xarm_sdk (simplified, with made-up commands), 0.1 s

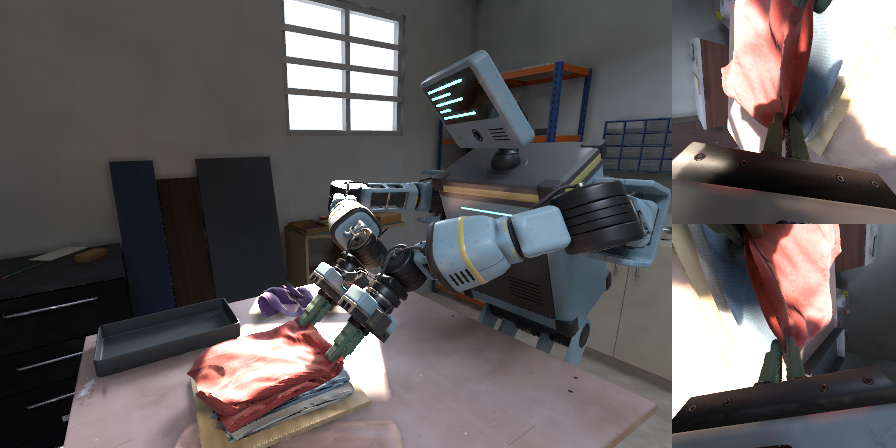R 665 -80 964, 75 -6 -66, 66 -5 75, 7. L 673 46 957, 74 -7 -67, -67 5 -74, 7. Base. Camera 976 518 1330, -53 -82 -22, -83 55 -2
right.set_servo_cartesian([664.5, -80.3, 964.5, 131.6, -0.1, 85.6])
right.set_gripper_position(56)
left.set_servo_cartesian([673.5, 46.1, 956.8, -132.3, -0.5, -94.7])
left.set_gripper_position(51)
base.move(0.0, 0.0, 0.0)

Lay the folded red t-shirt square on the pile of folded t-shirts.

right.set_servo_cartesian([662.6, -80.3, 963.5, 131.7, -0.1, 85.6])
right.set_gripper_position(49)
left.set_servo_cartesian([671.5, 46.2, 955.8, -132.4, -0.5, -94.7])
left.set_gripper_position(45)
base.move(-0.1, 0.1, 0.0)
